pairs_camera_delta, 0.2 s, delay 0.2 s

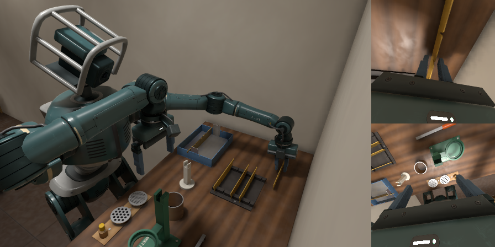R -82 97 684, -1 86 51, -60 41 -69, 110. L 413 192 1066, 10 89 45, 85 16 -51, 24. Base. Camera 741, 1 -86 -51

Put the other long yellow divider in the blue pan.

R: position x=+0 y=+0 z=+0 | L: position x=+0 y=+3 z=+1 rotation rx=-0.2 ry=+0.3 rz=-0.3 grip=-24 | base forward=+0 left=+0 turn_left=+0.0
